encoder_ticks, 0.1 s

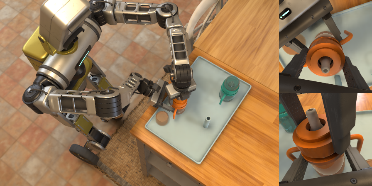R joints 111 -9 -130 105 -147 76 134, 497 67 58, 91 10 -40, 11 -99 0, 67. L joints 96 20 -88 78 -85 95 -162, 500 67 108, 0 0 -100, 65 76 0, 67. Torso joints 404. Base. Camera 658 -483 1334, -23 37 -90, 89 45 -5
3307,1942,565,3245,381,2917,3576,67,3146,2271,1047,2938,1084,3130,209,67,404,0,0,2048

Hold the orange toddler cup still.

3308,1943,566,3247,381,2916,3575,57,3144,2271,1046,2940,1082,3128,204,80,404,0,0,2048
